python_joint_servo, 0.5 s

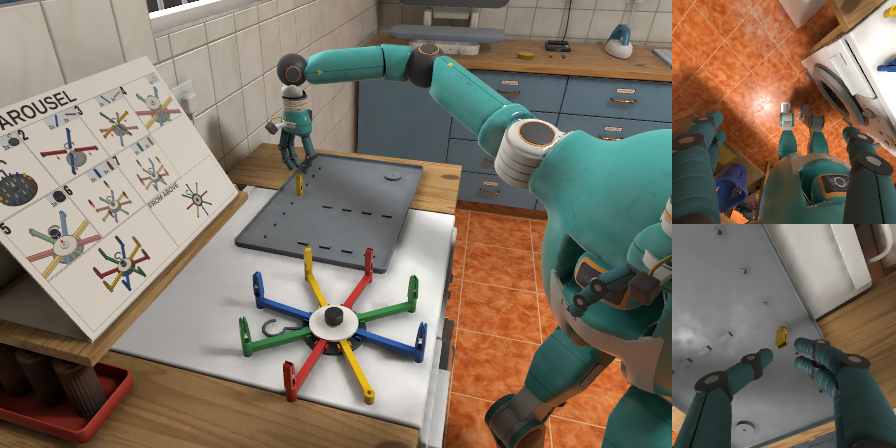R joints 104 121 -90 73 -70 87 -128, 340 -695 85, -1 0 -100, 23 -97 0, 23, tips 0 -21 145, 12 19 146, -12 19 147. L joints 118 64 -43 124 -58 112 6, 346 136 206, 0 0 -100, 0 -100 0, 126, tips 0 75 145, 12 -74 147, -12 -74 147. Torso joints 382. Base. Camera 807 272 589, -43 -73 -54, -86 51 -1
right.servo_j([1.816, 2.107, -1.564, 1.275, -1.226, 1.527, -2.234])
right.gripper.move(0.023)
right.move_thumb(0.000, -0.021, 0.145)
right.move_index(0.012, 0.019, 0.146)
right.move_middle(-0.012, 0.019, 0.147)
left.servo_j([2.055, 1.117, -0.751, 2.162, -1.020, 1.955, 0.105])
left.gripper.move(0.126)
left.move_thumb(0.000, 0.075, 0.145)
left.move_index(0.012, -0.074, 0.147)
left.move_middle(-0.012, -0.074, 0.147)
torso.move(0.382)
base.move(0.000, 0.000, 0.000)

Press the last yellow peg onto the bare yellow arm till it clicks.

right.servo_j([1.768, 2.104, -1.639, 1.327, -1.183, 1.400, -2.224])
right.gripper.move(0.009)
right.move_thumb(0.000, -0.014, 0.145)
right.move_index(0.012, 0.011, 0.147)
right.move_middle(-0.012, 0.011, 0.147)
